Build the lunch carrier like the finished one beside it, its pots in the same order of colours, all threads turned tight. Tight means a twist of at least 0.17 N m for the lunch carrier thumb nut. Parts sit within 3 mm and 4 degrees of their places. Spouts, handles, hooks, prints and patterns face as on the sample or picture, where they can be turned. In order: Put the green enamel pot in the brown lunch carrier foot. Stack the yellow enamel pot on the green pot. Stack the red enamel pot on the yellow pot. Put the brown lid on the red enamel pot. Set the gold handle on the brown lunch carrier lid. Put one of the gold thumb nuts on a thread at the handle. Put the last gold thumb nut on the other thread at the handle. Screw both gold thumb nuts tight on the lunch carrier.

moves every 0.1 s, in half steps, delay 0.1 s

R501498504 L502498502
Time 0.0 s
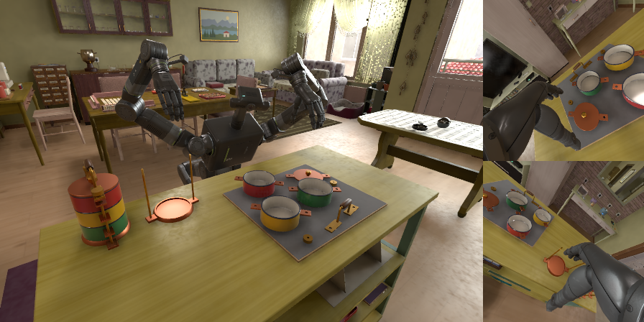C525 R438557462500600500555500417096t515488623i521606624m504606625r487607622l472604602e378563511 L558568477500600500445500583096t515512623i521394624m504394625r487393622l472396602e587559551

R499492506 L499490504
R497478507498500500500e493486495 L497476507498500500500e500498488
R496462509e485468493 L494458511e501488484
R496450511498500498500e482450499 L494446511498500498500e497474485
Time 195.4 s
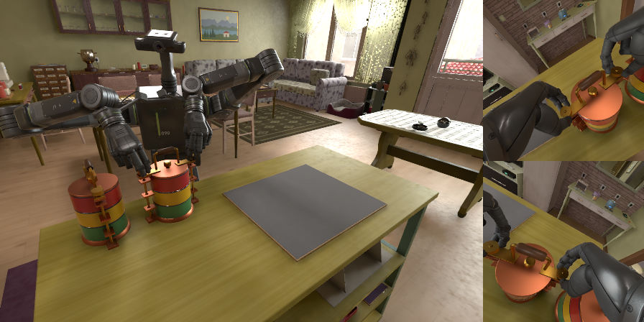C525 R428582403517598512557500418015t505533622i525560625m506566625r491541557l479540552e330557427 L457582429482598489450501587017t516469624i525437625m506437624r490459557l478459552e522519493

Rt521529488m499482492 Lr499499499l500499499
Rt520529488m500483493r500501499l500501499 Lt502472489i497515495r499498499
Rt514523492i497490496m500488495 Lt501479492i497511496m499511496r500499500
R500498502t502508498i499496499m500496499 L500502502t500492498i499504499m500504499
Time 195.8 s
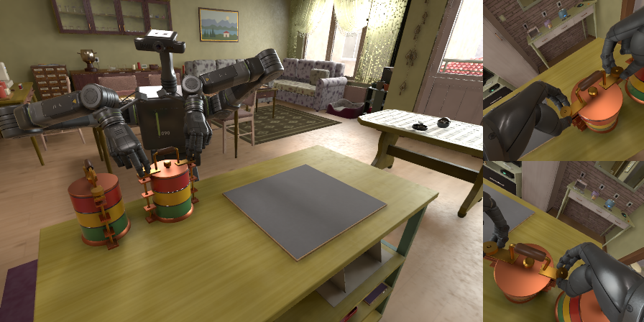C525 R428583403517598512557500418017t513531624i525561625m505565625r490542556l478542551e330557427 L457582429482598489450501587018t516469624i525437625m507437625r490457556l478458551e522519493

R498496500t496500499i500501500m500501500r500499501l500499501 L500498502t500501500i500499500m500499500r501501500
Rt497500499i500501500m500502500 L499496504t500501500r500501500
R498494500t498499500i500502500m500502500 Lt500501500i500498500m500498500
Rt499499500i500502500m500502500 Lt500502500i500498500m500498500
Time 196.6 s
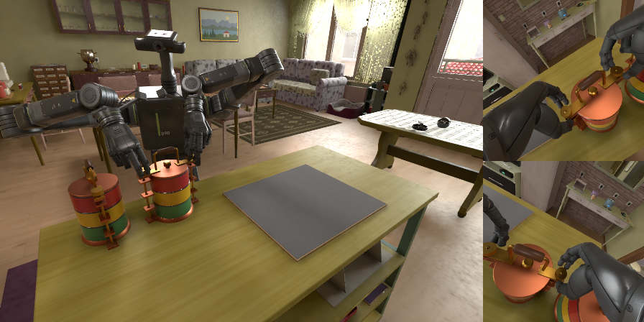C525 R428582402517598512556500417033t511523624i525570625m505572625r490541559l478541553e330556427 L457582429482598490450500587033t516477624i524429625m506429625r490460559l478460554e522519493

R502498502500478500500i499500500r500500505l500499503 L502498502500484500500r500500503l501501504
R500500500500442500500t502500500r500500504l500500502e498514500 L500498502500456500500r500500502
R498500498500414500500l500500502 L496498501500432500500r500500502l500501502
R501498496500402500500r500500501e530538481 L494500501500424500500r500500502l500500502e415468466
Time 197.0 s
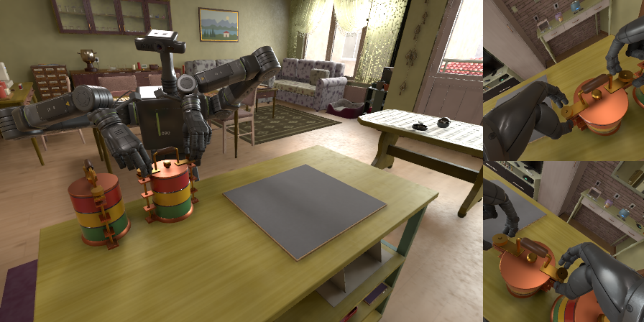C525 R428582402513598516576501435034t514522624i524571625m506571625r490540565l478540557e329558427 L457582429484598486434500575034t515478624i524429625m506429625r490460563l479461558e518517492

R502498498500402500500r500500501 L496498501500424500500r500500502
R506498501498410500500l500500501 L500498502500432500500r500500502
R506496503498426498500 L501496504500444500500
R503496505498456498500 L501498504500468500500
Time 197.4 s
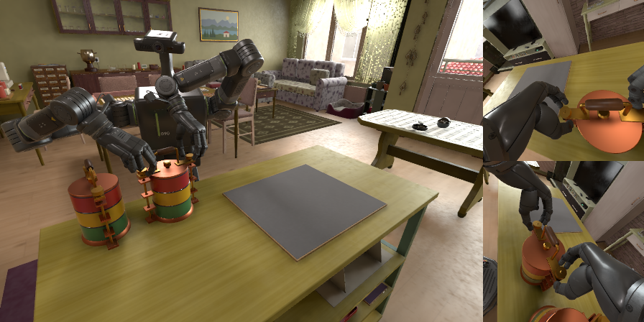C525 R428582402501598521600500494034t515522624i524571625m506571625r490540566l478540559e337564423 L456582429493598480406500534034t515478624i524429625m506429625r490460565l479461560e502512485

R501498504500484500500
hold
R502498502 L500498502500500500500
hold
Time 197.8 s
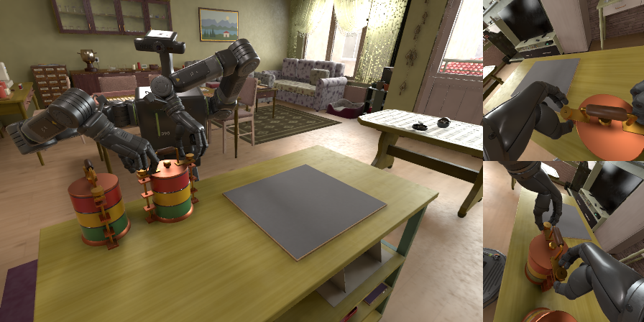C525 R428582402499598521600500507034t515522624i524571625m506571625r490540566l478540559e342565421 L457582429495598480403500525034t515478624i524429625m506429625r490460566l479461560e499512483

L502498502
hold
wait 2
L504498503
hold
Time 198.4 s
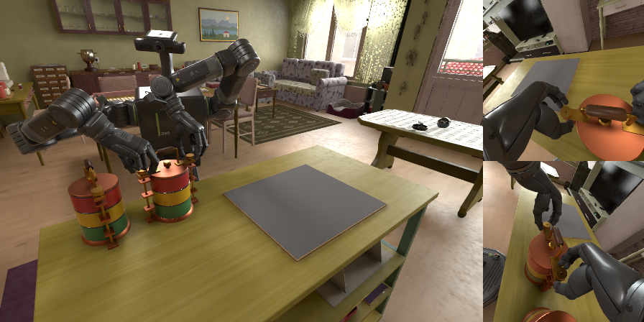C525 R428582402499598521600500507034t515522624i524571625m506571625r490540566l478540559e342565421 L457582429495598480403500524034t515478624i524429625m506429625r490460566l479461560e498512483

hold
hold
Rt500503500i500497500m500497500 L499498504500504500500t500498500i500503500m500503500
Rt500509500i500491500m500491500 L499498504500506500500t500492500i500508500m500508500
Rt500505499i500498499m500498499 L502498502500506500500t500489500i500511500m500511500
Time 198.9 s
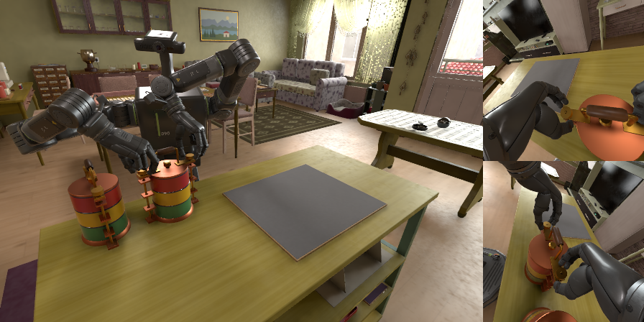C525 R428582402499598521600500507033t515523624i524571625m506571625r490540566l478540559e342565421 L457582429495598480403500525033t515477624i524429625m506429625r490460566l479461560e499512484

Rt502518495i499492498m500492497r500500498l501500499 L502500502500508500500t500497500i500501500m500501500
R500500502t503530488i498485495m499486494r500500497l501500497 L502502502500508500500t502486496i499506498m499505497r500500499l500500498
R502504502t505539481i497480493m499481492r500500497 L502504502500514500500t504470487i498514494m499512493r500500497
R502506502t505537482r500500497l500500498 L504504503500542500500t505463482i497520492m499518491l501500497e539504518
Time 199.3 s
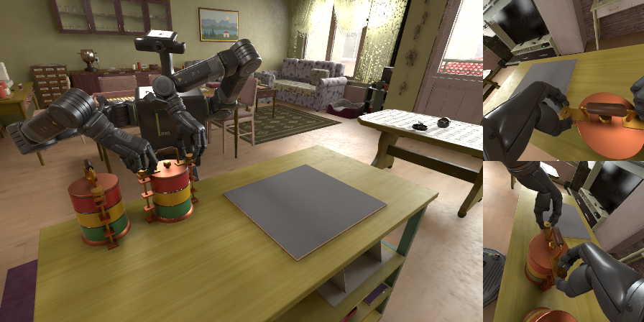C525 R427582402499598521600500507019t515531623i524565625m506565624r490540564l479540558e342565421 L457582429494598480405500530021t515471624i524435625m506435625r490460565l479461559e500512484

Rt506537482i497481493m500481492r500500497l500500498 L506502501500574500500t504465483r500500497
Rr500500497l500501498 L508502500500592502500t503464482i497521492m500518492r500500497l501499498
Rr500500497l501501498 L506502499500592502500t500464482m500516494r500500497l500500498e596540540
R502506502r500501497l500501498 L504500499498564500500m500513495r500500497l500500498
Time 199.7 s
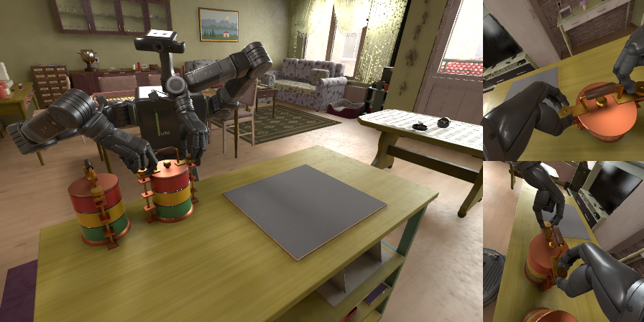C525 R427582402499598521600499507018t514531623i524564624m507565624r490540561l479540555e342565421 L457583429486598485427500568016t522469623i524436625m505440622r490460562l479460556e513515489

L498500500498532500500t493463481i496521492m500509497r500500497l500500498
Rm498483492r500501498l500500498 Lt490463481l500499498
L498498502
Rt506536483i497483494m498483493r499501499l500501498 Lt488464482i496522492r499499499l500499498
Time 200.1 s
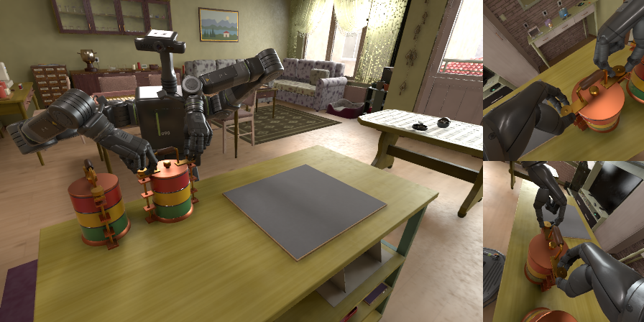C525 R428582402499598521600499507018t514531623i524563624m507564624r490541558l479541553e342565421 L458583429483598489450501587014t526467623i524435625m504442622r491460558l479460553e522519493

hold
Lt487465482i497523491r500499499
R502504502t503519494i498491498m500491497 Lt493482493i499512496m501505498
R502500502t501500500i500500499m501500500r501500500l500499501 L498496500t501500500i500501500m500501500r500501500l500500501
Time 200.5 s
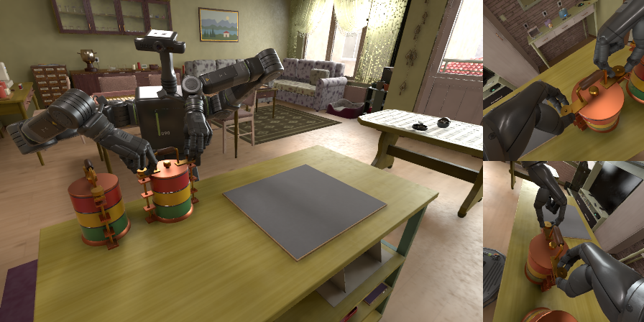C525 R427582402499598521600499507018t514531623i524563625m505564624r490542557l478542551e342565421 L457583429483598489450501586014t525467623i524435625m504441622r490459557l478459552e522519493

R502498502t500499500i500501500m501501500 L498494500t501501500i499499500m500499500r500501501
R502498502t500499500i500502500m500502500 L498492502t500501500i500499500
R500496502t500500499i500502500m500502500 Lt499501499i500498499m500497500
Rt500499500i500503500m500503500 Lt499502499i500498499m500497500
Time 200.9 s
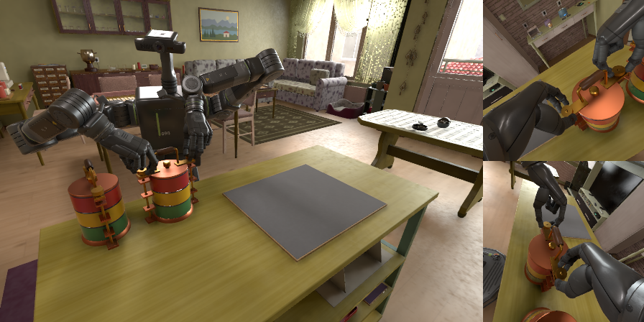C525 R428582402499598521600500507023t514527624i524565625m506566624r491542557l478541552e342565421 L458582429482598490450500587019t527470623i524432626m504441622r490460558l478459553e522519493

Rt500495500i500505500m500505500r499499502l501499502 Lt494508501i500494500m501491502r500500502l500500502
Rt500494500m500503500r499499506l501499504 Lt492507501m501488502
Rt501496501m500502501l500499503 Lt492505501i500497500m502489502r500499505l501502503
Ri500501501l501498503 Lt494502500i500501500m502496501r500500504l501502503
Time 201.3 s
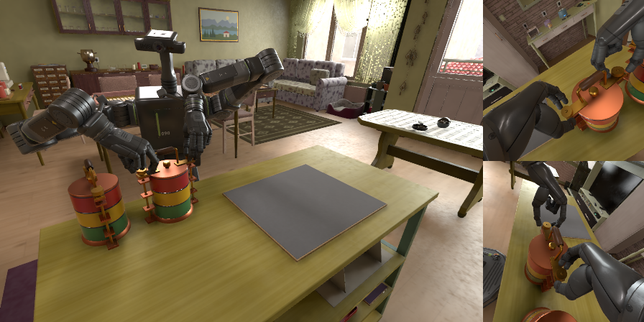C525 R428582402499598521600500507033t514522624i524570625m506570624r490541561l479540555e342565421 L457582429482598489450500587034t520477624i524427625m505430624r490460560l478459554e522519494

Rt500501501r500500502l501499503 Li500502500m501501500r500501503l500500503
Rt500506500i500496500m500495500r500500504l501500504 L500498502t497495500i500504500m500505500r500500504l500500504
R500498502500504500500t500508500i500490500m500490500 L498498500t499490500i500509500m500510500
R498498500500508500500i500494500m500495500 Lt500498500i500501500m500501500r500499502
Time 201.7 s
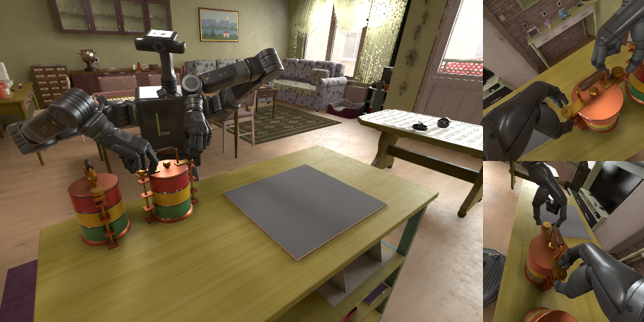C525 R428582402499598521600500506028t515525625i524569625m506568625r490540565l479539559e342565421 L457582429482598489450500587030t515475624i524430625m506430625r490460565l478460559e522519493

R498498502500508500500t500506500i500495500m500498500 L498498500t501485496i499508498m500507498r500499498l500500498
R498500502500508500500t500508498i499496499m500495498r500500499 L500500500t503471488i498514495m499513494r500500497
R500502502498508500500t502524491i498487495m499486494r500500497l500500498 L500504500t505461482i497521493m499519492l501500497
R500504502500526502500t505537482i496481492m499479490 L502506500t505463482r500500497l501499497
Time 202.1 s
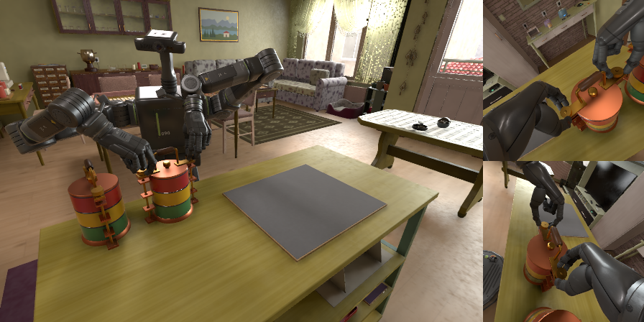C525 R427582402500598521600499501020t515529625i524564626m506565626r490541566l479539560e340565422 L457582429482598489450500587018t515469623i523435624m506436624r491460564l478461558e521519493

R500504502500560502500t504530487i497485494m499483492r500500497l501500497 L502506502
R498502502500586500500t504532486i497485495m499482492r500500497 L502508502i498519493r499500497l500500498
R497502504500596500500t507536484i497483494m499479491l501501497 Lr499500497l500500498
R499502504500580500500t511538481i497481493m499477489r500500497 L502506500502500500500l500500498
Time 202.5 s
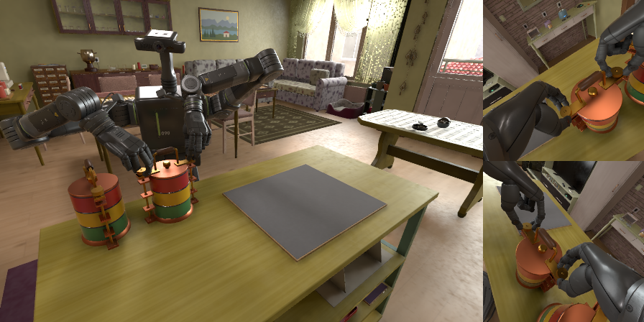C525 R427582402509598519591500459017t509532623i524561625m506565625r490540562l479539556e333564425 L457582429482598489450501587017t515468623i524436625m505436624r490460561l479460555e521519493

R500502500500548500500i497483493m498476488l500500498e484482509 Lr500499497l500499498
R500502500500520500500t518534484i497486494m497477488r500501497l500500498
R500502498500508500500t519531487i496489495m497479490l500500498
Rt520528488i497490495m496481491r500501497l500501498 Lr500499498l500499498
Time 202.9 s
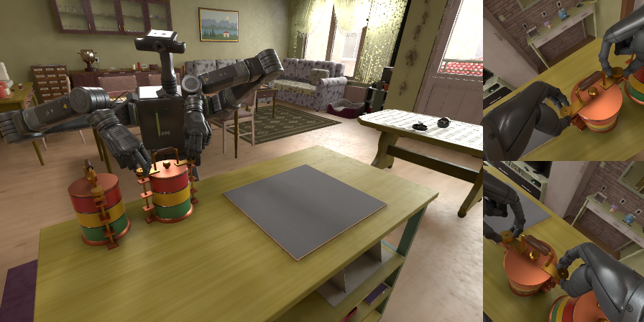C525 R428582403514598515575500434014t505533622i525559624m511566626r490541559l479540553e330560427 L457582428482598489450500587017t515468623i524436625m505436624r490459557l478459552e522519493

R500502500t521526490i497491496m494482492
Rt522525491i497491497m497480491r500501498l500501499
Rt514519494i498493498m498485494 Lt503472488i498515495m500513495r500499500
R498500498t503507498i499497499m501495498r500500501 L502502502t501490497i499505499m500504499
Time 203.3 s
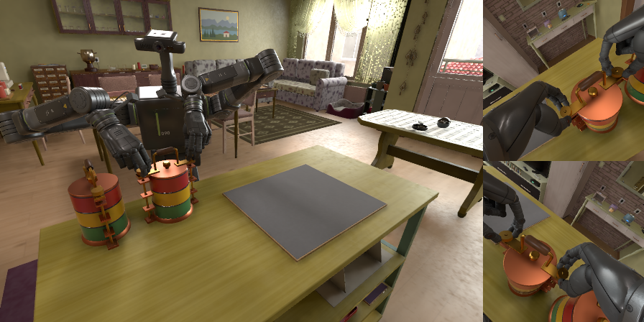C525 R428582403514598515575499434017t509531623i524561625m506566626r490542556l478541551e329560427 L457582428482598489450500587017t515468623i524436625m505436624r490458556l478458551e522519493

R498498498t496501499i500499499m502501500l500499501 L500500502t500501500i500499500m500499500r500500501l500500501
R496496497t497500499i500500499m501502500 L500498502t500501500i500499500m500499500r500501500
R496494497t498499500i500501500m501502500 Lt500501500i500498500m500498500
Rt499499500i500502500m500502500 Lt500501500i500498500m500498500
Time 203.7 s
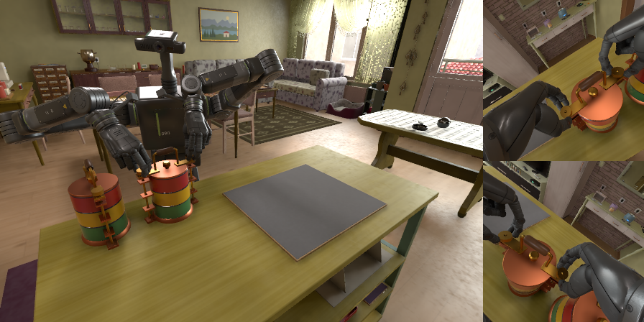C525 R428582402514598516575500433020t506529623i525562624m508568626r490542557l478540552e329560427 L457582428482598490450500587022t515471623i524434625m506434624r490458556l478458551e521519493

Rt501494500i500505500m500505500r500499501l501500501 Lt500506500i500495500m500495500r500500501l500501501
Rt505493501i500509500m499504500r500499504 Lt500507500i499495500m500495500r500502503l501502503
Rt507495501i499509500m499502499l501499505 Lt500505501i499497500m500497501r500501506l501502505
Rt506498501i498504500m499499499 L502496502m501499501r500501504l500500504
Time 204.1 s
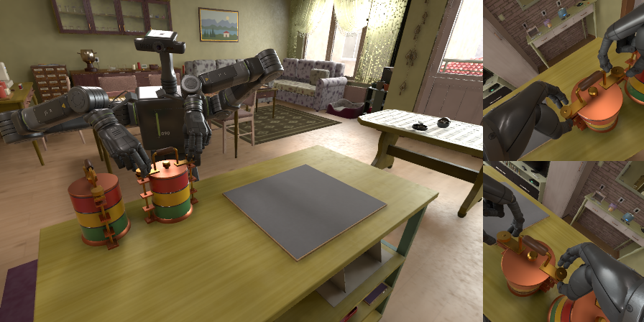C525 R427582402514598515574500433032t509524623i525569625m507572626r490541560l479540553e329560427 L457582428482598490450500587033t515477623i524429625m506429624r490460559l478460554e521519493

R502500502500484500500t504499501i499500501r500500502l500499503 Ll500500503
R500500500500456500500r500500502l500500502 L500498500r500500502
R500500498500432500500t502500500l500500502 Ll500500502
R502498498500416500500r500500502 Lr500500502
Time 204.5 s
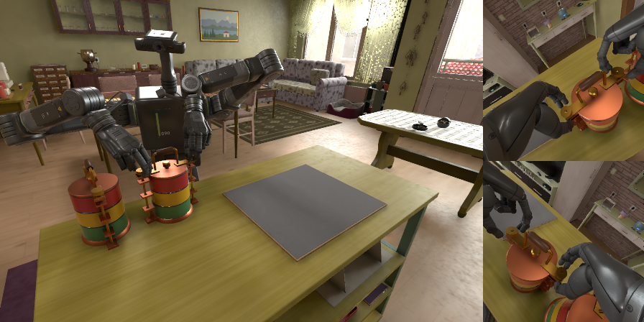C525 R427582402511598518586500449034t514522625i524571626m507571625r490541563l479539558e330561427 L457582428482598490450500587034t515478624i523428625m507429625r490460563l478460557e521519493

R506498501500416500500r500500502l500500501 Lr500500502l501500501
R506496501500428500500r500500502l500500501 Lr500500502
R504496503498450500500 L502496502r500500502
R502496502498476500500 Ll500501501
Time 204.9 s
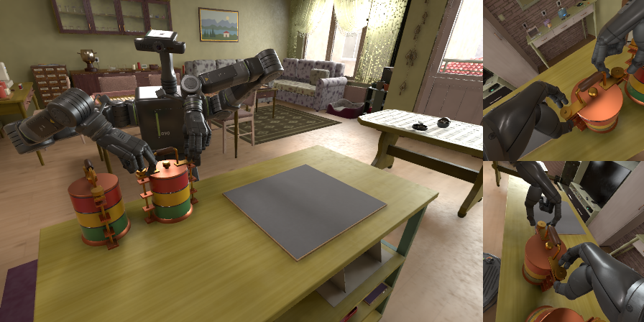C525 R427582401500598521600500500034t515522624i524571626m507571625r490541565l479539559e339565422 L457582428482598490450500587034t515478624i523428625m507429625r490460565l479460559e521519493

hold
hold
hold
hold
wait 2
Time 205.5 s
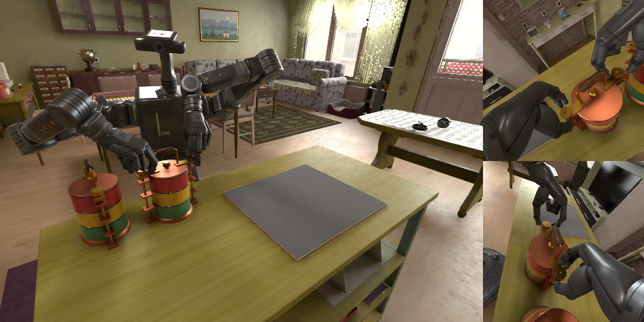C525 R427582401499598521600500506034t515522624i524571626m507571625r490541566l478539560e342565421 L457582428482598490450500587034t515478624i523428625m507429625r490460566l478461560e521519493

L500500502
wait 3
R500498502500502500500t500505500i500494499m500495500 Lt500494500i500504500m500505500
R500500502500506500500t500511500m500489500 L502496502t500490500i500510500m500510500
R499500504500508500500i500494500e489494504 Lt500495499i500501500m500502499
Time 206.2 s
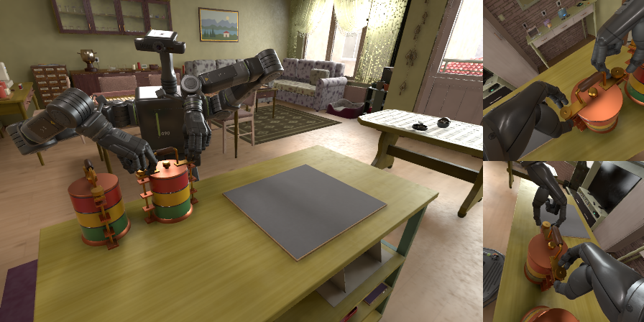C525 R427582401499598521600500505028t515525624i524568625m507568625r490541566l478539560e342565421 L457582428482598490450500587029t515475624i523431625m507432625r490460566l478461560e521519493

R499498504500508500500t500504500i500496500m500498500 Lt501482495i499507498m499508497r500499498l501500498
R499500504500506500500t501507498i499497499m499496498 L500502502t503470488i498512496m499513494r500500497
R500504502500512500500t503523491i498490496m499488494r500500498l501501498 L500504502t504465484i498516495m499516493l501500497
R499504504500542502500t505535484i497484494m499482491r500500497 L500506502t505465483i498516494m499517492r500500497
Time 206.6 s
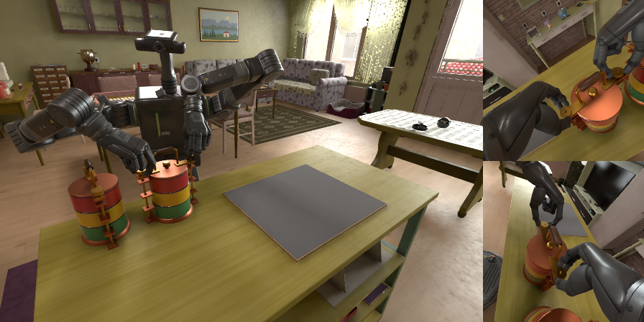C525 R427582401501598521600500499020t514530624i524565625m506565625r490541566l479539560e340564422 L457582428482598490450500587018t515469624i523436624m506436624r490460564l479461558e521519492

R499502504500576502500t504528489i498487496m499485494l501500497 Lt505463482i498517494m499518492r500500497l501500497
R499502506500594500500t507531487i498486496m499483493r500500497l500500497 L502506500t505464482r500500497
R499502504500592498500t511534484i497484494m499480491r500500497 L502506500i498518494r500500497l500500498
R501502504500564498500t514536482i496482493m499479490l500500498 Lr500500497l500500498
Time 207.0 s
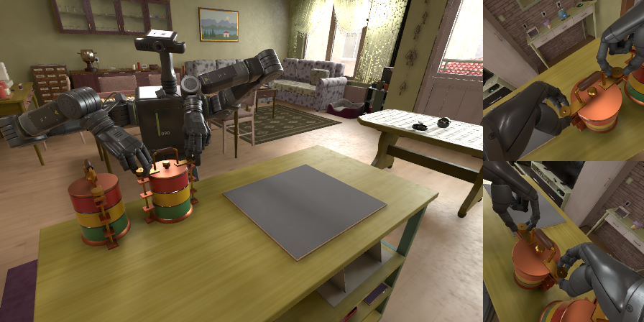C525 R427582402510598518587500450016t507533623i525563625m506565625r491541562l479540556e332563426 L456582428482598489450500587017t515468623i524436624m504436624r491460560l480461555e521520492

R502500502500534500500t517535482m499478489r499500497l500501498
Rt520534483l500501498e495490503 Lm501517492r499499498l500499498
Rt521534483r500501497l500501498
R501500504t521533484m494478489l500501498
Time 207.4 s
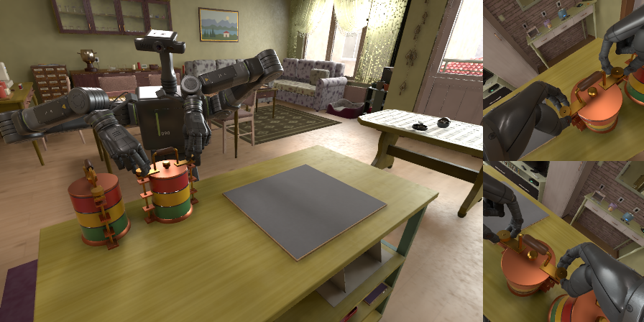C525 R427583402514598515574500433014t505534622i524563625m511564625r490541558l478541553e329560427 L457582428482598489450500587017t515468623i524436624m505436624r490460558l479460552e521520492

Rt521532485i496484494m493479490l500501498 Lt504465483i497516494m501517493r500499499l500499499
R503500505t522531486i497485494m496481491r500501499
R504500503t512516495i498492497m502492496 L500504502t502482494i498508498m500509497
R504498503t497501500i500499500m505504502r500500501l500499501 L498500502t500499500i500501500m499501500r500501501l500501501
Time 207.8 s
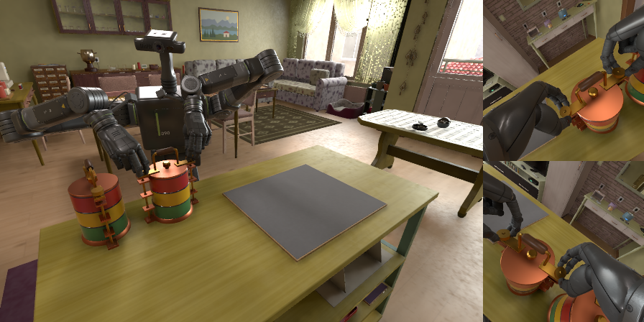C525 R426583401514598515574500432014t509533623i524565625m505559623r490542557l478542551e329560427 L457582428482598489450500587017t515468623i524436625m507435624r490459557l478459551e521520492

R505496505t496500499m503505501r500499501 L497498504t500501500i500499500m499500500
R503494505t497499499i500500499m502505501 L499496504t500501500i500498500m499499500
Rt499499499i500501499m502504500 Lt501501500i500498500m499498500
R501494504t500498500i500502500m501503500 Lt500501500i500498500m499498500
